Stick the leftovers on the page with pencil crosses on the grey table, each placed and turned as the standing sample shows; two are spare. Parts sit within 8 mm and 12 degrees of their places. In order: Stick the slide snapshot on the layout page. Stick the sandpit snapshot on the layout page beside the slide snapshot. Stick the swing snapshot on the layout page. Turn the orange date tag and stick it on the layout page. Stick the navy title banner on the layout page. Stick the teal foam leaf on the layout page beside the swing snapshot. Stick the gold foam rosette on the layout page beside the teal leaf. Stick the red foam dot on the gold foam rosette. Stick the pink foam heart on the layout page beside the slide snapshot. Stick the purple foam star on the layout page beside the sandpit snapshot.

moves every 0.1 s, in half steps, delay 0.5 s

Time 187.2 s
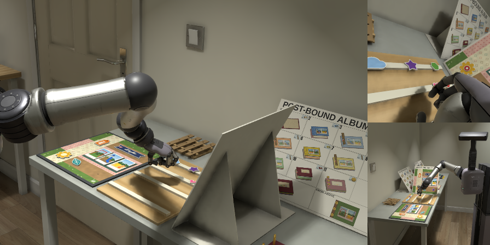C520 R493661580503597524599499490017t514518591i514560592m506536562r492533555e476579507

R546508479e502516490
R522504489500502498500
hold
hold
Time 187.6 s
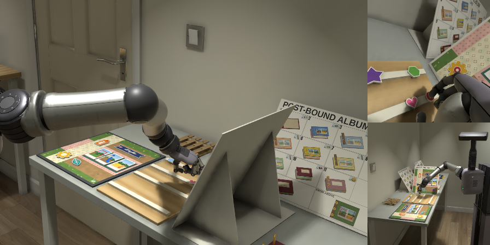C520 R513662571504597525598500482017t514518591i514560592m506536562r492533555e477583499

hold
hold
hold
R496498501
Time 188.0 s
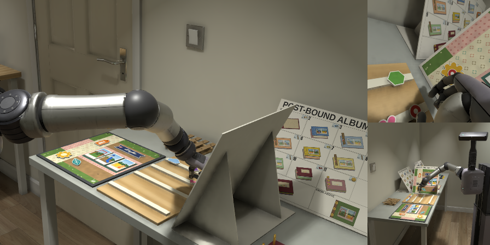C520 R520664567505597526598501480017t514518591i514560592m506536562r492533555e477585497

hold
hold
R498498502
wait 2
R497512504
